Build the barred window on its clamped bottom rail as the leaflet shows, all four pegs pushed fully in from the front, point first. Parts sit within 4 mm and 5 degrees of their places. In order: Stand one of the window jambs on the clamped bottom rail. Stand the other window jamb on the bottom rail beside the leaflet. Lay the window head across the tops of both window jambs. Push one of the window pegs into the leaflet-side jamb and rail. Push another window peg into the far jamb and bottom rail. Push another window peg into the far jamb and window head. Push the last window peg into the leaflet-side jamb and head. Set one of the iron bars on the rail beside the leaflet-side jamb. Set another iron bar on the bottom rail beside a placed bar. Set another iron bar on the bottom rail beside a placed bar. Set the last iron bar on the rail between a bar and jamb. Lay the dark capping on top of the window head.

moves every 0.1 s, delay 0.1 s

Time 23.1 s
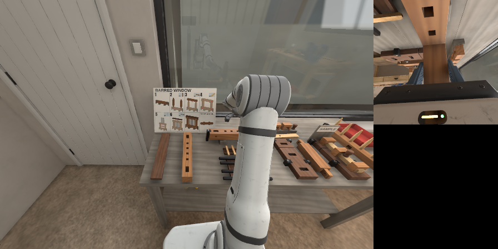C538 R603620400574567498503500600050e546534321

R501505500499501500500
R500500501500500500500
hold
hold
hold
hold
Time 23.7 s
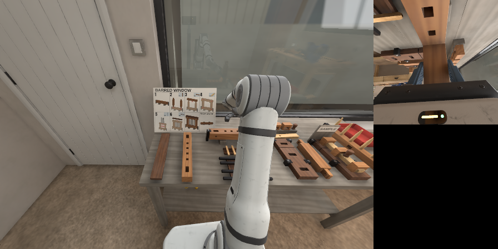C538 R603620400574567498503500600050e546534321

R500499500
hold
hold
hold
R500500500500500500518
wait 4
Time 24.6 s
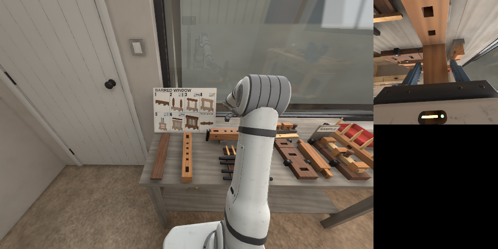C538 R603620400574567498503500600068e546534321

hold
R496498500500500500504
R478488499501501501500
R463481495503502502500
R464485485507505506500
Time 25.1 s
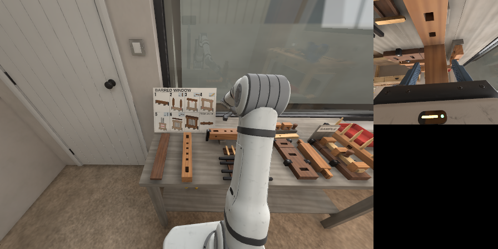C538 R597618399574568498503499600072e545533320

R477495475510508510500
R486501471512510512500
R490503471512510512500
R495504472511511512500
R501505474510511513500
